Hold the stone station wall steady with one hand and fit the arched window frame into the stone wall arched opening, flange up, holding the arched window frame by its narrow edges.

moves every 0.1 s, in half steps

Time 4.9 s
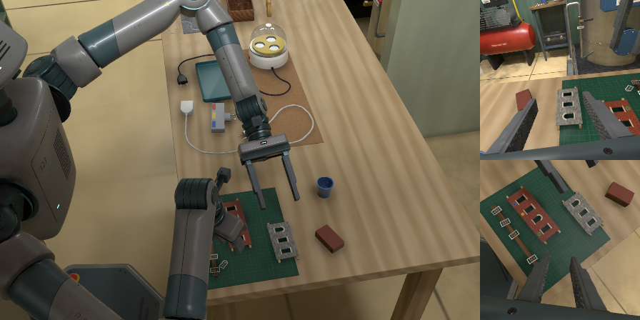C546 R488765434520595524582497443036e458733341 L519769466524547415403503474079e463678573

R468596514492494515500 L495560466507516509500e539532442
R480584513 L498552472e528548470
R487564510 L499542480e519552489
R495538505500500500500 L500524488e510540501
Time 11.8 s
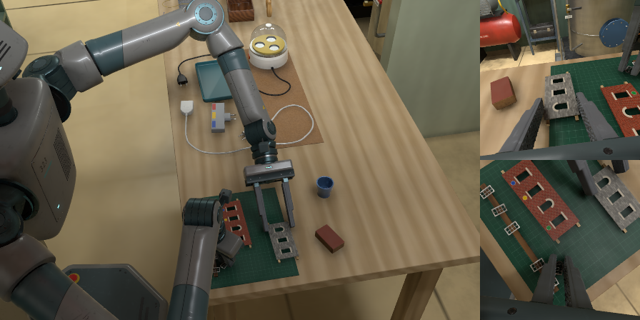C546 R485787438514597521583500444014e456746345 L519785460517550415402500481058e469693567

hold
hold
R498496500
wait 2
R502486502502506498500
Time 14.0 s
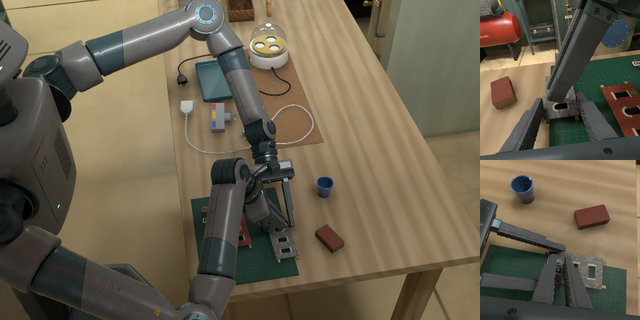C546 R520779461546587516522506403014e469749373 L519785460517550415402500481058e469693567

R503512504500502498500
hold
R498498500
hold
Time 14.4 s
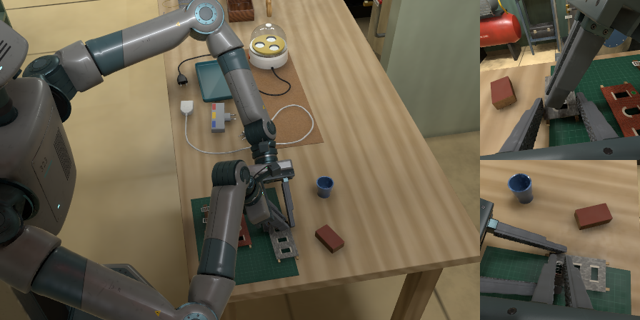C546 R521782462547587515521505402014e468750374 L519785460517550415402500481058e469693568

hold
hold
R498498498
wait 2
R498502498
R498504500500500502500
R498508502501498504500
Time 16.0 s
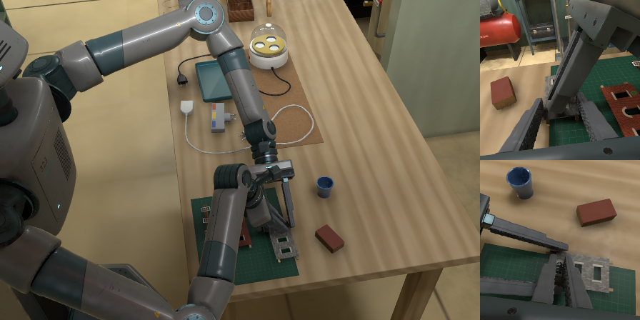C546 R521785462545588516522506403014e468752374 L519785460517550415402500481058e469694567

R495498495
hold
R497500496498500502500
R498500498495502505500
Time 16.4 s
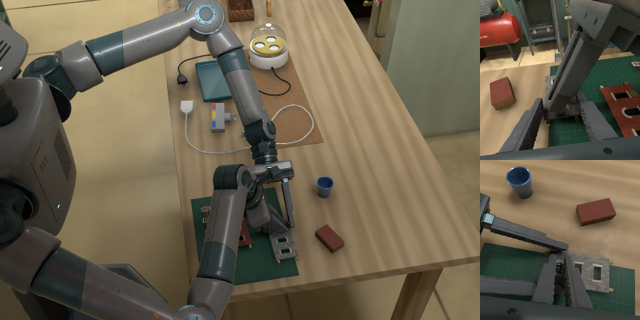C546 R520785462545588516522506403014e467752373 L518785460517550415402500481058e469694567

R498502498491502509500
R498502500489502512500
R500502500489500512500
R498500500493500509500
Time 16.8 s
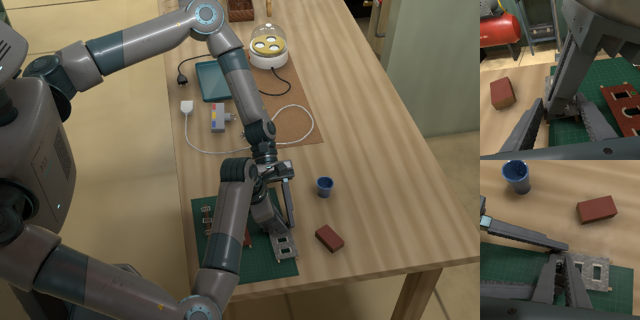C546 R521786462539591510521502402014e470749377 L518785460517550415402500481058e469694567

hold
R498498498
hold
hold
R498498498500500500510
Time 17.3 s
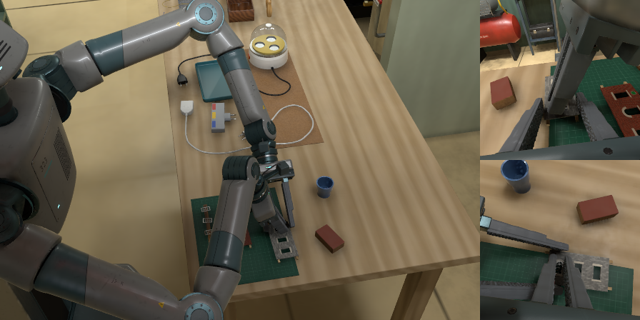C546 R521786462538592509521501402014e470749378 L518785460517550415402500481058e469693567

R498498498500500500505
hold
hold
R498494498
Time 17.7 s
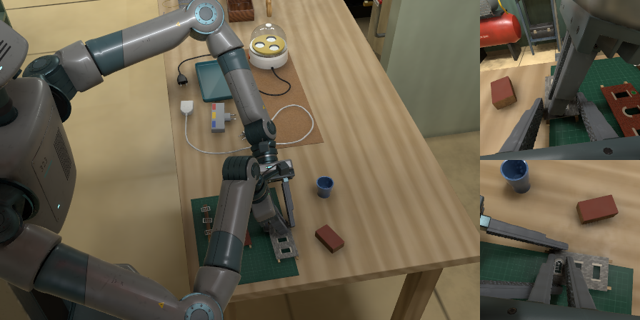C546 R521786462538592509521501402019e470749378 L519785460517550415402500481058e469694568

R498488498
R498486498
hold
R498494500
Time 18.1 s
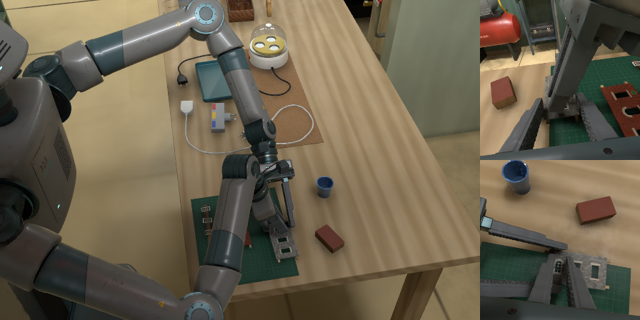C546 R521784462538592509521501402019e470748378 L519785460517550415402500481058e469694568

hold
hold
hold
R500480498500500500508 L498498498500500500520
R497458496500500500515
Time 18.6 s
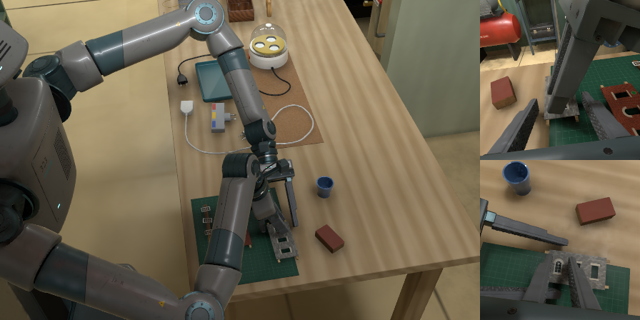C546 R521782462538592509521501402034e471747379 L519785460517550415402500481078e469693568

R497432490e519438489
R494416485500500500508e522420483 L498494500
R494408473e519414473 L498480502e497496505
R489410467500500500503e512414466 L497464508e490486514
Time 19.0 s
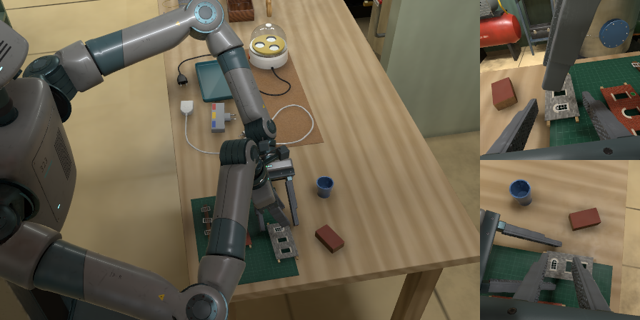C546 R520768459538592509521501402045e474736376 L519784460517550415402500481078e469693568

R488416459e506414457 L493444523e482472529
R488424457e499412452 L491432536e473460538
R488440459e496434458 L488432548e468460545
R489456465 L487442552e466466545
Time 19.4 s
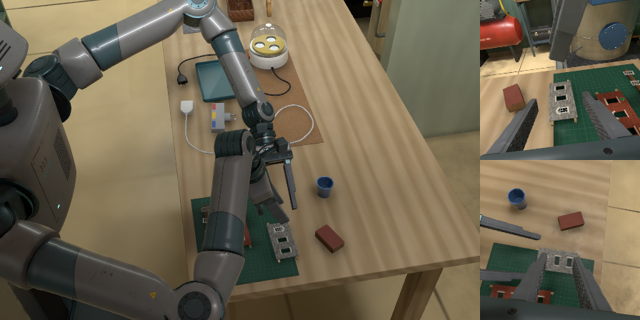C546 R518756452539592509520501402045e474721368 L517773467517550415402500480078e464687575

R493474479 L489456550e469478541
L491468540e475492536
L493480523e487498520
Le495498507
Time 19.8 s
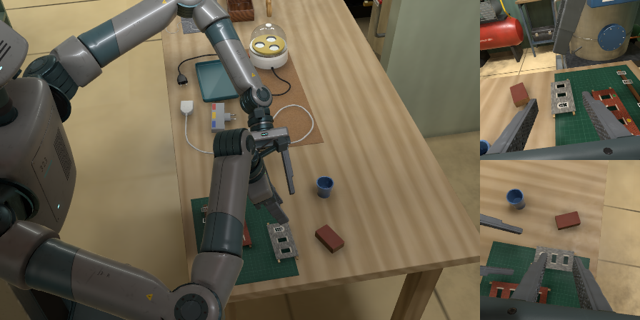C546 R518754450538592509521501402045e474718365 L516768473517550415402500481078e458684582

hold
hold
R498498498
hold
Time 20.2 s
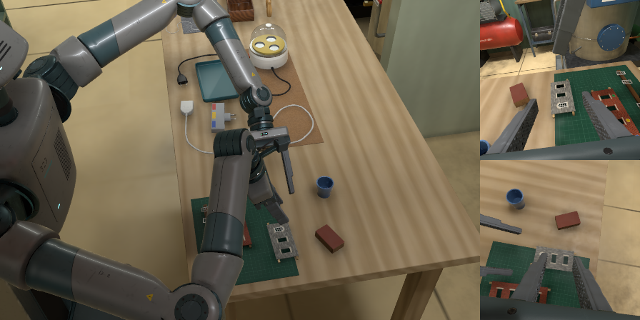C546 R518754450538592509521501402045e474718365 L516768473517550415402500481078e458684582

hold
hold
hold
hold
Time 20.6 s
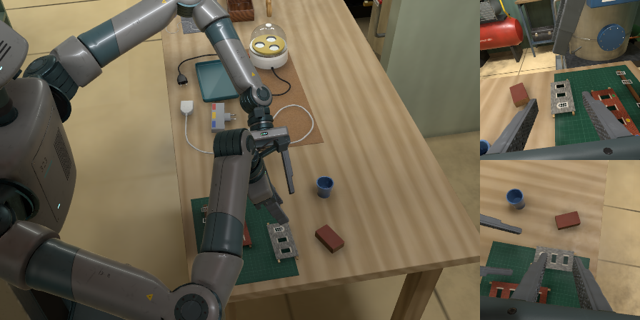C546 R518754450538592509521501402045e474718365 L516768474517550415402500481078e458684582

hold
hold
hold
hold
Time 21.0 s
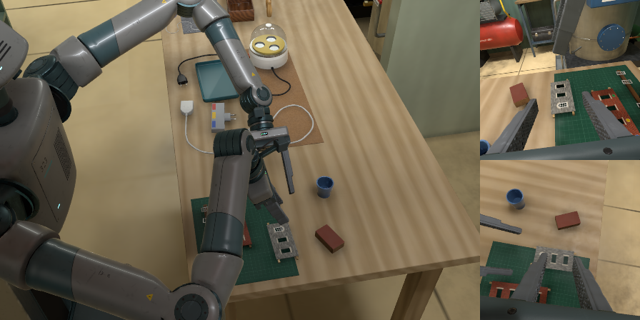C546 R518754450538592509521501402045e474718365 L516768474517550415402500481078e458684582

done
